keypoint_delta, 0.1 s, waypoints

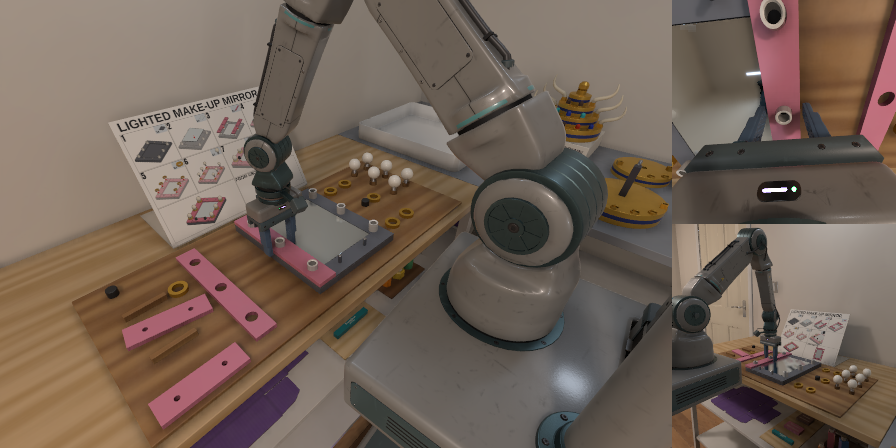R -124 493 603, 0 100 0, -70 0 -72, 52. Base. Camera 534, 0 59 81, 100 0 0

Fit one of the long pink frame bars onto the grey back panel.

R499501500508499506496500494
